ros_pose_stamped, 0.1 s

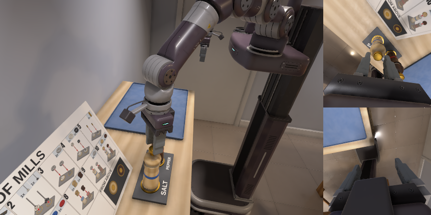R 265 -211 1064, 0 0 -100, 0 -100 0, 94. L 406 599 1035, 0 0 -100, 60 -80 0, 36. Base. Camera 346 1034 1431, 10 -85 -52, -98 -16 8
right_pose: {position: {x: 0.2655, y: -0.2108, z: 1.0640}, orientation: {x: -1.000, y: -0.001, z: 0.001, w: 0.002}}
right_gripper: {position: 0.0940}
left_pose: {position: {x: 0.4060, y: 0.5991, z: 1.0349}, orientation: {x: 0.949, y: 0.314, z: -0.001, w: 0.001}}
left_gripper: {position: 0.0362}
base: {forward: 0.0000, left: 0.0000, turn_left: 0.000}

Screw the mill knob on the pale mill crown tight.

right_pose: {position: {x: 0.2661, y: -0.2107, z: 1.0639}, orientation: {x: -1.000, y: -0.001, z: 0.001, w: 0.001}}
left_pose: {position: {x: 0.4094, y: 0.5988, z: 1.0254}, orientation: {x: 0.950, y: 0.313, z: 0.000, w: 0.001}}
base: {forward: 0.0000, left: 0.0002, turn_left: 0.000}
